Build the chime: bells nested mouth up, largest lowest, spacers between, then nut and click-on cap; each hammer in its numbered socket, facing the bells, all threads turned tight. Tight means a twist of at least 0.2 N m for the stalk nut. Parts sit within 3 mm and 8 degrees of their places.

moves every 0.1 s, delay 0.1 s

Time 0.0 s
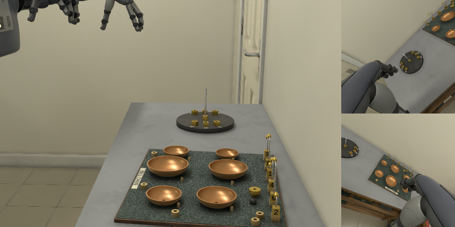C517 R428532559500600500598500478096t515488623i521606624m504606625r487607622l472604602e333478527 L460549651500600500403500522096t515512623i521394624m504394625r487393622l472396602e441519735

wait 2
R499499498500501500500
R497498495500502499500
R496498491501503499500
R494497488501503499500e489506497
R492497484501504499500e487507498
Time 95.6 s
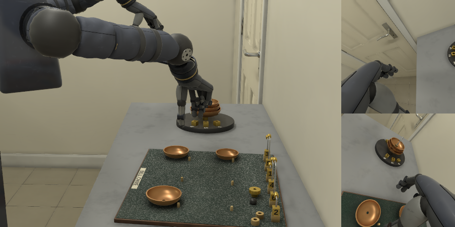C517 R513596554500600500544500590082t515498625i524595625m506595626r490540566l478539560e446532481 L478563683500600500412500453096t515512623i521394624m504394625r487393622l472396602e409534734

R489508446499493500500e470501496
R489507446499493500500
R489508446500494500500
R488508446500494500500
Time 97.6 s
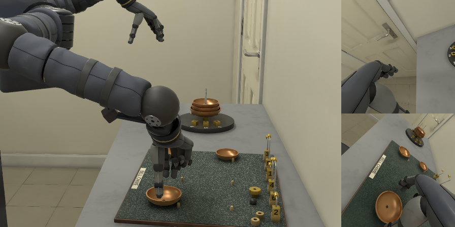C517 R498611490500600500521500598082t515498625i524595625m506595626r490540566l478539560e425537478 L478563683500600500412500452096t515512623i521394624m504394625r487393622l472396602e409534734

R500512500
R500506500
hold
hold
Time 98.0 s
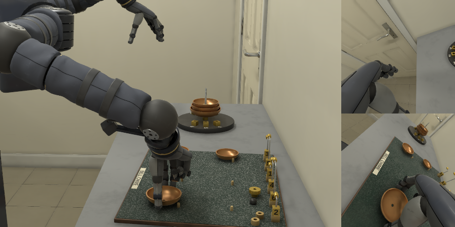C517 R498617490500600500521500598082t515498625i524595625m506595626r490540566l478539560e426538478 L478563683500600500412500452096t515512623i521394624m504394625r487393622l472396602e409534734

hold
R500500500t500507500i500491500m500492500
Rt500511500i500487500m500488500
Rt500510500i500488500m500488500
Rt500499500i500499500m500500499
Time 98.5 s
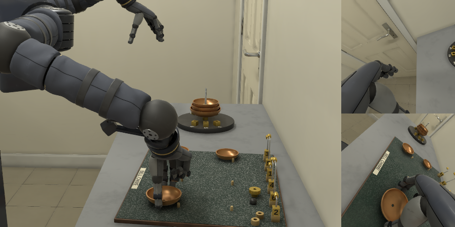C517 R498617490500600500521500598069t515504625i524588625m506588626r490540566l478539560e426538478 L478563683500600500412500452096t515512623i521394624m504394625r487393622l472396602e409534734

Rt500505500i499500500m500500499r500500499l501500499
Rt501510500i499498500m500498499r500500497l501500497
Rt501513500i500495500m500496500
Rt500511500m500495500r500500497l501500497
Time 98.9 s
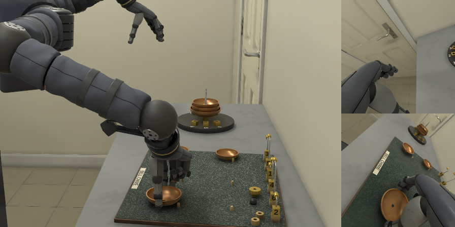C517 R498617490500600500521500598068t515505624i523587625m506588625r490540565l479539558e426538478 L478563683500600500412500452096t515512623i521394624m504394625r487393622l472396602e409534734

Rt500512500i500492500m500493500r500500497
Rr500500497l501501498
Rm500493499r500500497l500500498
hold
